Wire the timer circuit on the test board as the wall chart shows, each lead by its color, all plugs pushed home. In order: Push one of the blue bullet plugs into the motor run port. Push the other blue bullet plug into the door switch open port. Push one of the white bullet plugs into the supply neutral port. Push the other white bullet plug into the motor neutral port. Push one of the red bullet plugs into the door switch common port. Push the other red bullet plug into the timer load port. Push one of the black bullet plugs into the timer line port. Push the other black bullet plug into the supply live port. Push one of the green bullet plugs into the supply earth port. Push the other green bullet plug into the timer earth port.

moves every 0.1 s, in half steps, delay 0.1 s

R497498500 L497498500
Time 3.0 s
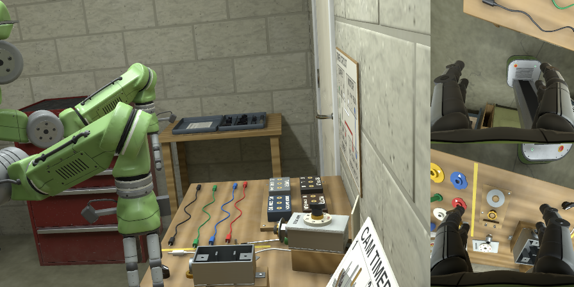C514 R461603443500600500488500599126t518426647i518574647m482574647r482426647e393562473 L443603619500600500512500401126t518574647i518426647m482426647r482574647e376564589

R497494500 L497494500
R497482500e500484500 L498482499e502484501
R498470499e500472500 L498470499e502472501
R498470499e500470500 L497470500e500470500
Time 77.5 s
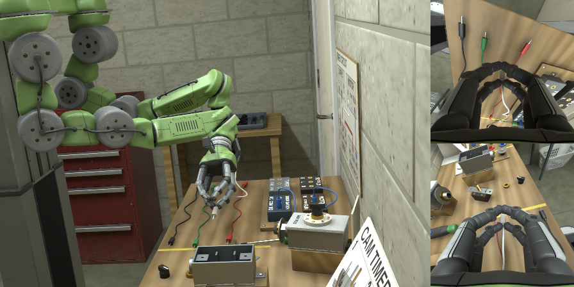C514 R490608539483563424408517534000t518495647i518505647m482510648r482493647e429560557 L500611618502599489599500517000t518503647i518493647m482493646r482509647e424566638

R510462493523520479500e500470483 L514460495498470499500e514496498
R514464495523520479500e504476485 L515460494497470498500e515494496
R520466500524520481500e508484486 L520460490497472498500e521492495
R525466503524518481500e514488488 L530462487498472499500e533490492
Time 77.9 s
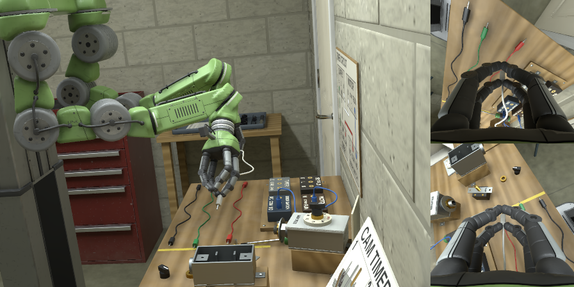C514 R493601539484578439417522551000t518495647i518505647m482510648r482493647e430555554 L504603617506599488593499538000t518503647i518493647m482493646r482509647e427565637

R534468508525518479500e520488490 L541464481498472499500
R543472512525520479500e528484493 L552466474498472499500
R551476518524520481500e536482495 L560472470498474499500
R558478523524520481500e542482497 L562478466497478498500
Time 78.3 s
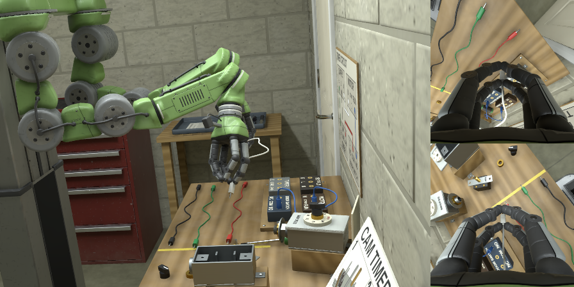C514 R502595542488589456428523566000t518495647i518505647m482510648r482493647e435552552 L514597612509599488583499555000t518503647i518493647m482493646r482509647e438560635

R569480528525518479500e548480498 L565480466497482498500
R577482534525518479500 L566482464498482499500
R583484539524518478500 L566482464500482497500
R586486539523518479500 L566484464498484496500
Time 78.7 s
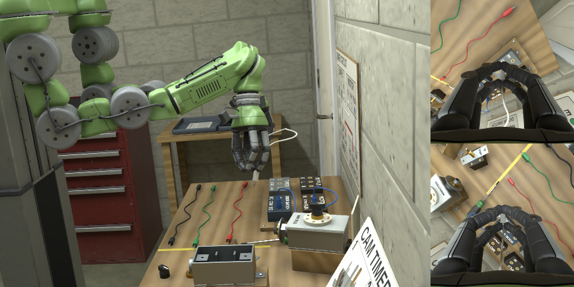C514 R519592550497596474441520579000t518495647i518505647m482510648r482493647e447549553 L529593605511599489575500566000t518503647i518493647m482493646r482509647e451555630

R586490539525518479500 L566488464498484496500
R585494540525518479500 L566490464498482496500
R580502539525518476500 L566496464498482496500
R577514537525520476500 L563504465500482497500
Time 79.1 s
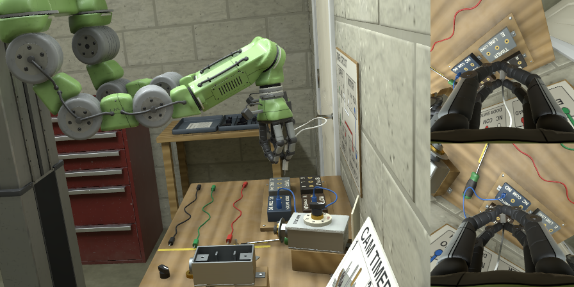C514 R538591558508599490455512589000t518495647i518505647m482510648r482493647e459550553 L544591597513599489566500575000t518503647i518493647m482493646r482509647e463549625

R566540529527520477500 L554522470498482499500
R552560524524518478500 L545538476498482496500
R537564517519514481500 L531542485498486496500
R523550512515510486500 L518532489500490497500
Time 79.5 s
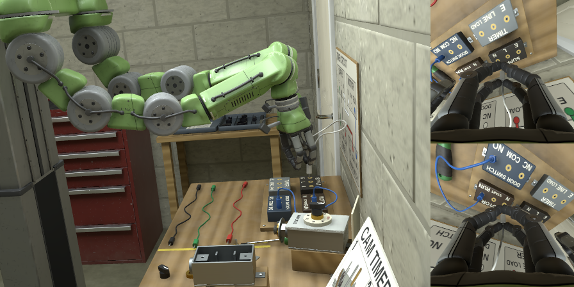C514 R551602564521598504468503595000t518495647i518505647m482510648r482493647e462557552 L554598592515598490556500583000t518503647i518493647m482493646r482509647e471546621

R510528507509506492500 L506518495500494497500
hold
hold
hold
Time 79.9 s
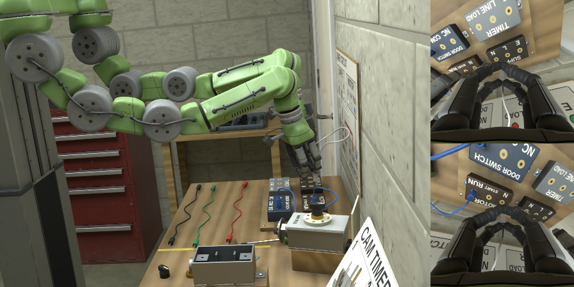C514 R552605565524597508471500596000t518495647i518505647m482510648r482493647e461559551 L555600591516598490554500584000t518503647i518493647m482493646r482509647e472547621

hold
hold
R488516493
R480528490500500497500
R482530491
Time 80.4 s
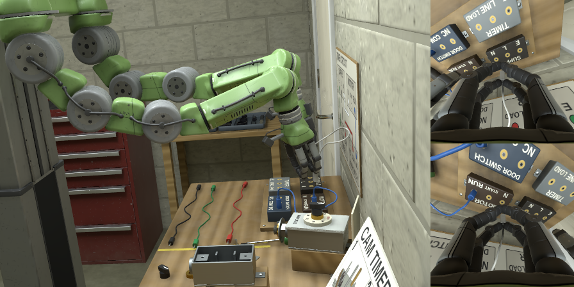C514 R551608564524597507471500596000t518495647i518505647m482510648r482493647e459562551 L555600591516598490554500584000t518503647i518493647m482493646r482509647e472547621

R491520498
R494518501
R497514500
R497512500
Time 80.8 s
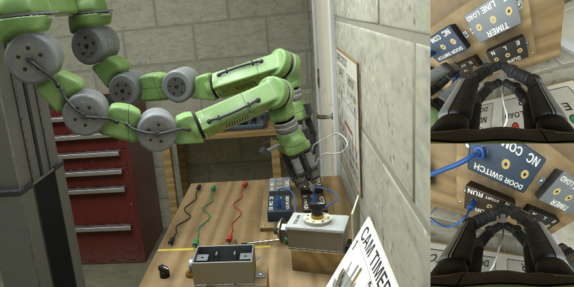C514 R550612564526596507471500596000t518495647i518505647m482510648r482493647e458564550 L555600591516598490554500584000t518503647i518493647m482493646r482509647e471547621

R497512500
R496514499 L497498500
R494516498
R494512498
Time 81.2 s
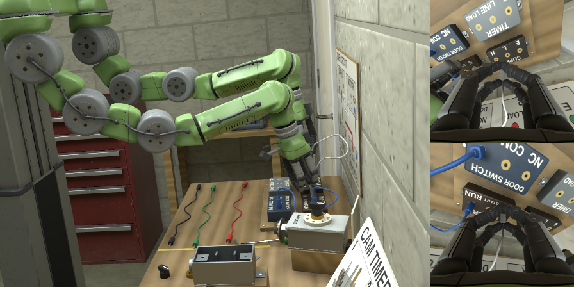C514 R550614564526596507471500596000t518495647i518505647m482509647r482493647e457565550 L555600591516598490554500584000t518503647i518493647m482493646r482509647e472547621

hold
hold
hold
hold
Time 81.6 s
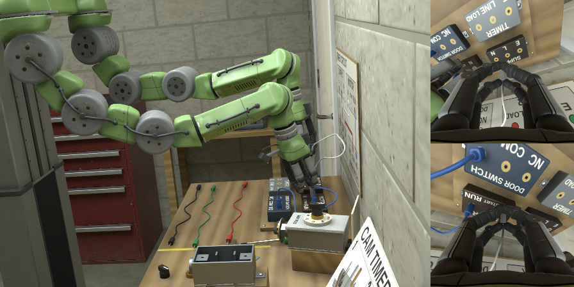C514 R550615564526596508471500596000t518495647i518505647m482509647r482493647e457565550 L555600591516598490554500584000t518503647i518493647m482493646r482509647e472547621

hold
R496508499
hold
R496510499
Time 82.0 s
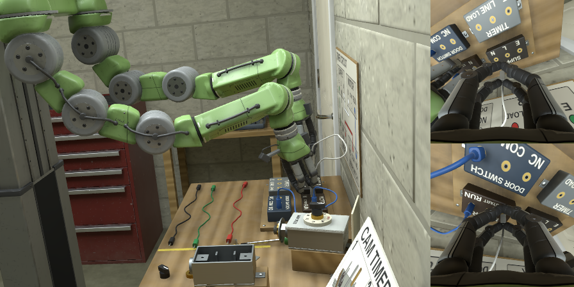C514 R550615564526596508471500596000t518495647i518505647m482509647r482493647e457565550 L555600591516598490554500584000t518503647i518493647m482493646r482509647e472547621

R496520499
R493530500
R491534498
R488540496
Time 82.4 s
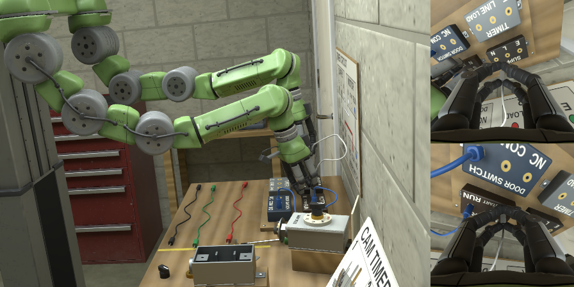C514 R550616564528596508471501596000t518495647i518505647m482509647r482494647e456566550 L555600591516598490554500584000t518503647i518493647m482493646r482509647e472547621

hold
hold
hold
hold
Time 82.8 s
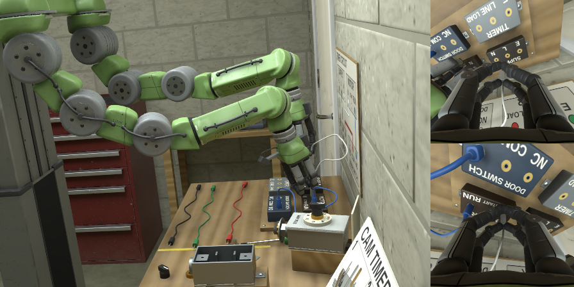C514 R550616564529595508471501596000t518495647i518505647m482510646r482494646e456567550 L555600592516598490554500584000t518503647i518493647m482493646r482509647e472547621

hold
R494524498t500512494i500481490m500480491r500519491
R497510498t500503497i500492495m500490496r500507496
R498504499t500493499i500506499m500502499r500494499
R498498499t500489500i500511500m500506500r500490500
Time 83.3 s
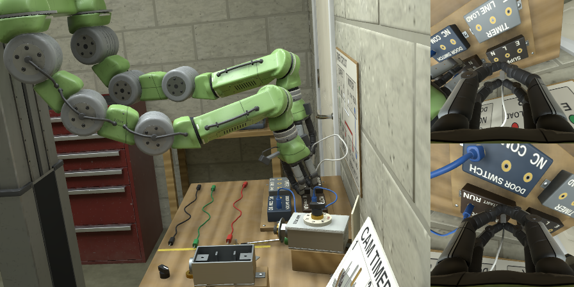C514 R550616564527596508471500596000t518494647i518505647m482510647r482494646e457566550 L555600591516598490554500584000t518503647i518493647m482493646r482509647e472547621

R496490499m500507500r500489500
R494480498498498503500m500506501r500492501 L495498496498500499500
R480456493492486507500r500497500 L493502482495500494500
R467434488487474510500m500500501 L493510470493502490500
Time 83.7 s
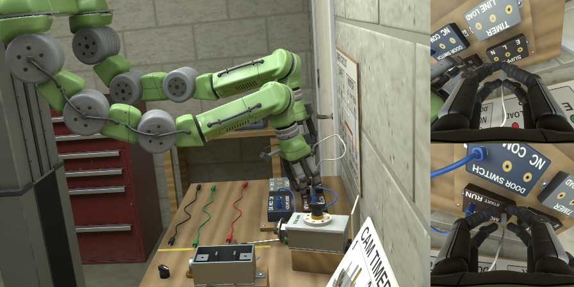C514 R549612563524597506467502594016t518483647i518516647m482517647r482483646e458564550 L556601590518598489554500584000t518503647i518493647m482493646r482509647e471548621

R459434482485468514500m500499500 L493522475494502491500
R454446478484468515500 L496530489
R447468471483468517500 L497524498
R441486466483466517500
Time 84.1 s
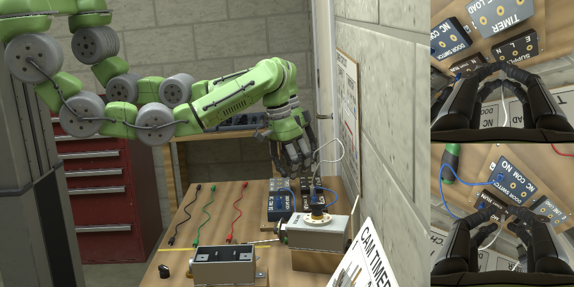C514 R539601558514599500446508584017t518483647i518516647m482516647r482483646e456560550 L555606586521597486555500584000t518503647i518493647m482493646r482509647e469552620

R436498462484466515500
R433504460484466515500
R431510459483466517500
R431514459483468517500 L497498500
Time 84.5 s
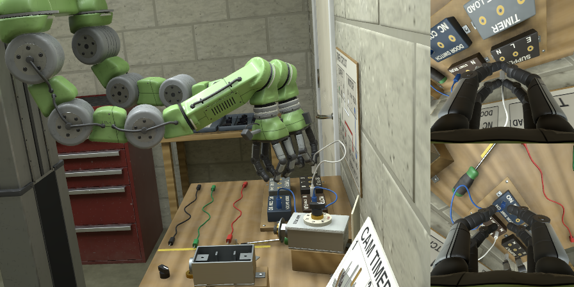C514 R526602550505599490426510567017t518483647i518516647m482516647r482483646e449561549 L555606586521597486555500584000t518503647i518493647m482493646r482509647e469552620

R431516459484468518500
R431516459484466518500
R430516460483466517500e451496496 Le503500500
R430516460483468517500
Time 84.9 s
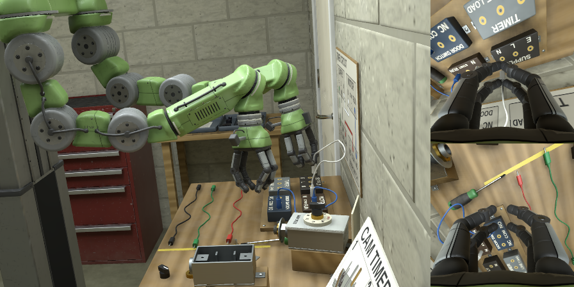C514 R512605541497598479412507547017t518483647i518516647m482516647r482483646e438562547 L555606586521597486555500584000t518503647i518493647m482493646r482509647e469553620

R430516460484468515500
R431518462484468515500
R441514466485470514500
R453512473487476510500
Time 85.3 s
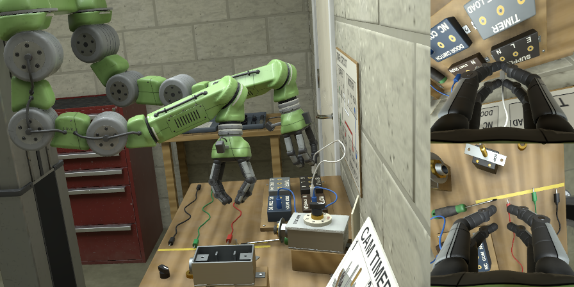C514 R498609533494594467403502525017t518483647i518516647m482516647r482483646e426563546 L555606586521597486555500584000t518503647i518493647m482493646r482509647e469553620

R474508485492488507500
R488502496
R497498500499500502500
hold
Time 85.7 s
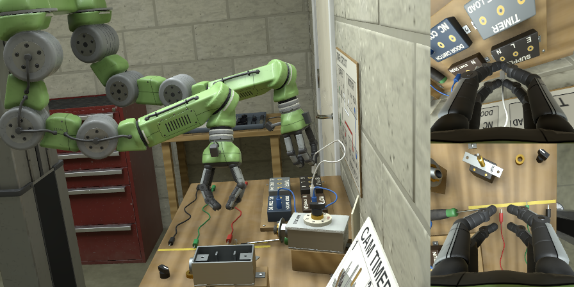C514 R495609531493593464402500519017t518483647i518516647m482516647r482483646e423563546 L555606586521597486555500584000t518503647i518493647m482493646r482509647e469553620

hold
hold
L496496502
L496496502
hold
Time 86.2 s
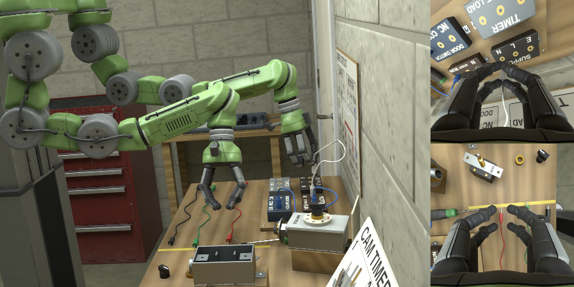C514 R495609531493593463402500519017t518483647i518516647m482516647r482483646e423563546 L555606586521597486555500584000t518503647i518493647m482493646r482509647e469553620

R499500502 L497498500
hold
hold
R497498500 L488512506498500496500
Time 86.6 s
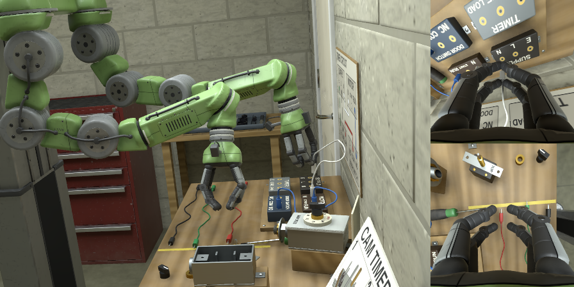C514 R495610531493593463402500519017t518483647i518516647m482516647r482483646e423563546 L555606586521597486555500584000t518503647i518493647m482493646r482509647e469553620

L480526510498500493500
L481530509
L492522504
L497516500
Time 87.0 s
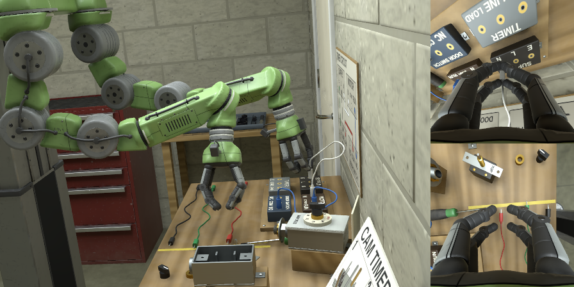C514 R495609531493593463402500519017t518483647i518516647m482516647r482483646e423563546 L552611588524596485555499584000t518503647i518493647m482493646r482509647e464558622

L497514500
L497512500
L497512500
L496514502
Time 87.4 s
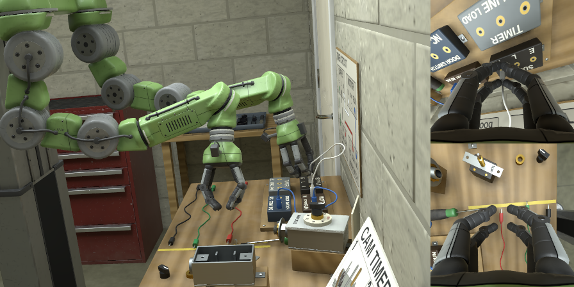C514 R495610531493593463402500519017t518483647i518516647m482516647r482483646e423563546 L553614588524596485555499584000t518503647i518493647m482493646r482509647e464559622

L493518502
L495518504
L496516502
hold
